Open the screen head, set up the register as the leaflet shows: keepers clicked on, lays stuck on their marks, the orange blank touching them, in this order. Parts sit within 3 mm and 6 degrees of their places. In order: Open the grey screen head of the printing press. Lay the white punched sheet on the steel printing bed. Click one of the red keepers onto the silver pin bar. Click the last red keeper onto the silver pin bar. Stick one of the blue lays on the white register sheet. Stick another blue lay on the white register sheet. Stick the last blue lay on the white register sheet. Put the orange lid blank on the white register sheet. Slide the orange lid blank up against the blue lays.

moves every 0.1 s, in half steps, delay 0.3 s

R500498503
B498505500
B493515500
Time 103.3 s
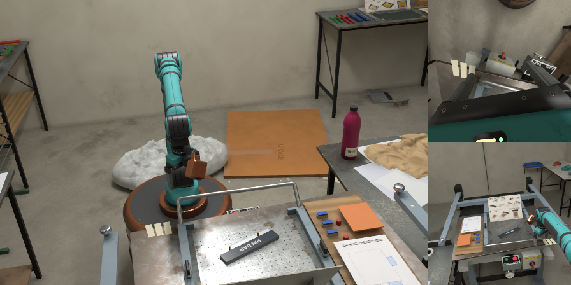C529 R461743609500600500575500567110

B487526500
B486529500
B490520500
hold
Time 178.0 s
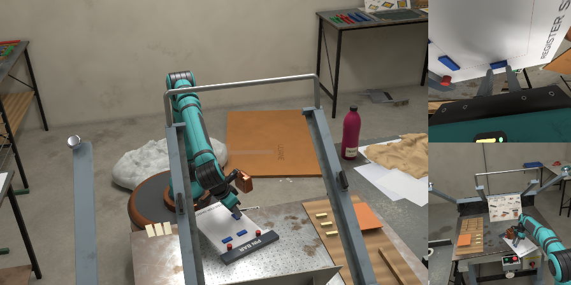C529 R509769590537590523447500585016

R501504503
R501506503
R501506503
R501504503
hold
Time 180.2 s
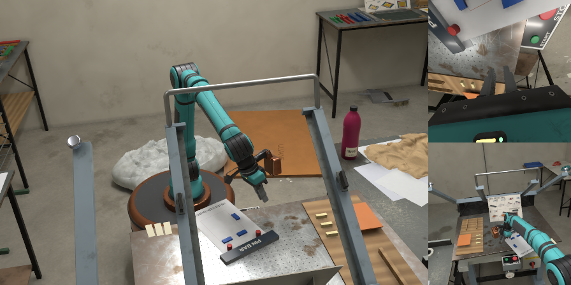C529 R541755592535593487462527588019

R672490518439530500500
R666490519442528498500
R667496521446526499500
R670504522449524499500
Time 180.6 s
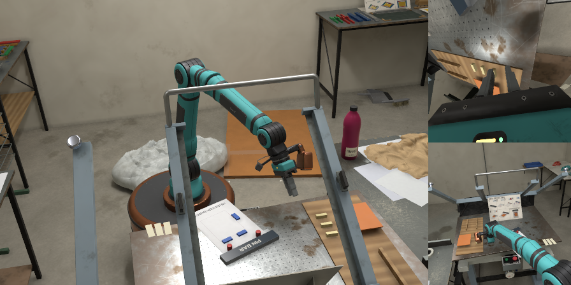C529 R565754594529585456475552582025

R665514523453522499500
R653520521459518499505
R627518520467514500500
R597516516476510500497
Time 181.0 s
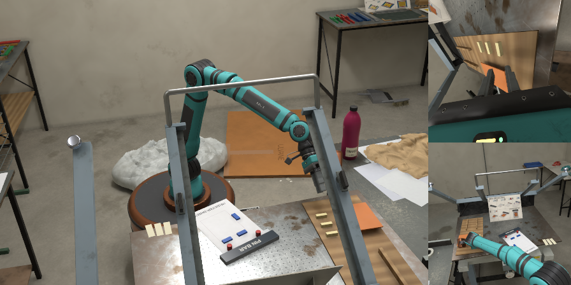C529 R591754596520569430486573567025

R561510511484506499500
hold
R510500502
hold
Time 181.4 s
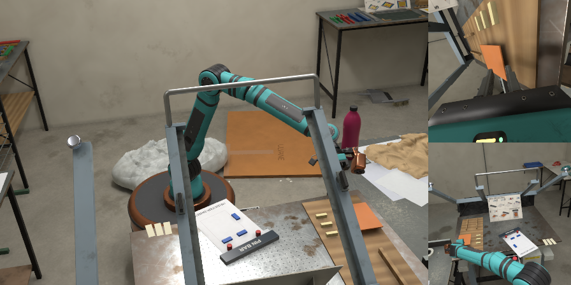C529 R611757599514555418491583555026

hold
hold
hold
hold
hold
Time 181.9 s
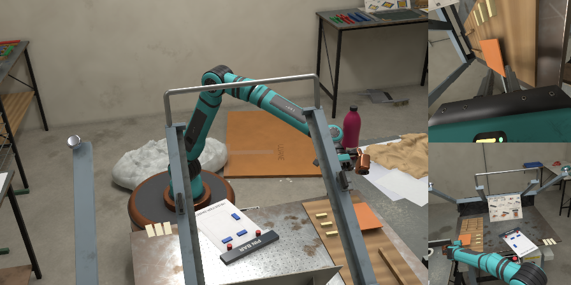C529 R613758600513553416491585553026

hold
R496498497
R494498497
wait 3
R494506487
R493514470
R495526455
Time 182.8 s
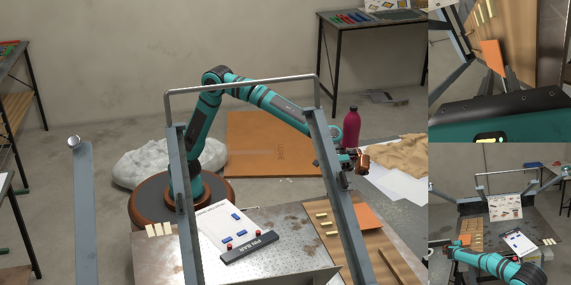C529 R613758599513553416491585553026

R501530447
R504530450
R505524456
R502518464
